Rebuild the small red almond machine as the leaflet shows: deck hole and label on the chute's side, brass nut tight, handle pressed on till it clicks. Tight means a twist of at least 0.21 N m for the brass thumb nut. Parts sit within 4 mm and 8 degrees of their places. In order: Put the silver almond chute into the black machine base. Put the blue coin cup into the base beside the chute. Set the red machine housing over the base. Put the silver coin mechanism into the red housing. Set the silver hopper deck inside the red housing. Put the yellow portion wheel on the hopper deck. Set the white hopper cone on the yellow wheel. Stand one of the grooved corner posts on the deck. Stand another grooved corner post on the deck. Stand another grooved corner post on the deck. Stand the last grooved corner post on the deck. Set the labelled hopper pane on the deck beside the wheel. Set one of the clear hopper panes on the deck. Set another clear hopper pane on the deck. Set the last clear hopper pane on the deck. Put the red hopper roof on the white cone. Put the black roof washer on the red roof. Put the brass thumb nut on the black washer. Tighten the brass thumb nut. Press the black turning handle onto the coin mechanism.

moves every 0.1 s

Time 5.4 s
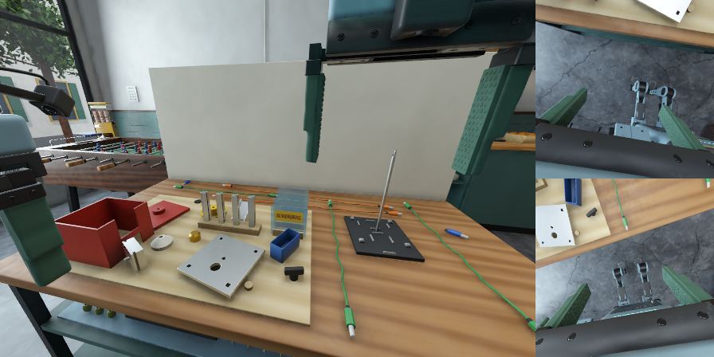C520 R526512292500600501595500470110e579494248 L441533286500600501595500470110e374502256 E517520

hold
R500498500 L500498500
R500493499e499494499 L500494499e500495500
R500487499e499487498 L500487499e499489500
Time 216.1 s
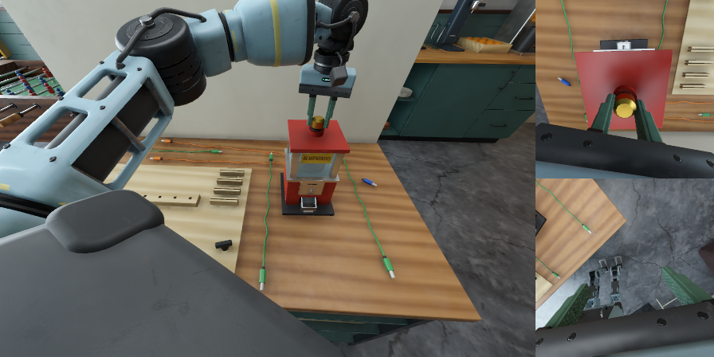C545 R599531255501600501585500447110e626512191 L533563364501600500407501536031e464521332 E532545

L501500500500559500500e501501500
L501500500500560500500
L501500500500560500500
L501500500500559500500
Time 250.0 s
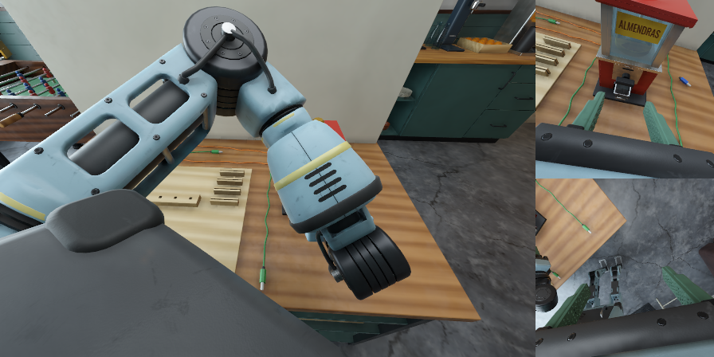C545 R600531255501600501585500447110e627512191 L533592321500557582600499500060e487520321 E532545

done
